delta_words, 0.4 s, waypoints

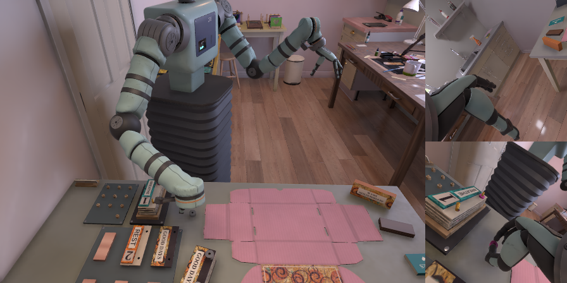R -116 660 588, -21 98 2, 6 -1 100, 4, tips 15 27 91, 15 50 92, 5 37 57. L 459 404 1065, 0 100 0, -92 0 40, 81, tips 13 10 103, 18 -89 104, 3 -90 105. Base. Camera 1519, -1 57 82, 100 3 0

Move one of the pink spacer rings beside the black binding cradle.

R left 2 down 37 away 2 tipaway 0 close 4t501504499i500497498m500501498 L left 1 up 1 tipaway 0 B500500500
